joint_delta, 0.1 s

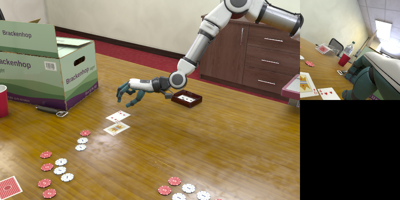R joints 71 65 30 89 2 -47 -29, 794 -749 70, 38 -51 -77, 48 -61 63, 26, tips 15 26 124, 23 67 125, 6 67 125, -10 40 66. Camera 1615 64 637, -69 -57 -44, -63 78 -1

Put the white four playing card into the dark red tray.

R507515507482465511517499t500500500m500500500r500500500
